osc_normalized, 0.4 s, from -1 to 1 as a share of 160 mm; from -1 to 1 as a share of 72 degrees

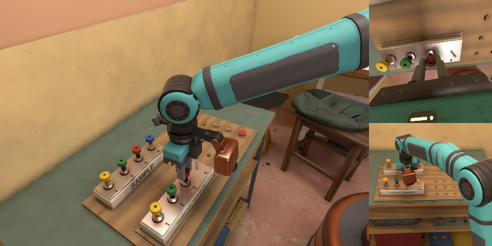R 785 151 822, 0 0 -100, -19 -98 0, 26. Camera 646 530 1279, 27 -76 -59, -95 -30 -4

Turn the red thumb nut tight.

[0.000, 0.000, 0.000, -0.002, 0.000, -0.670, 1.00]
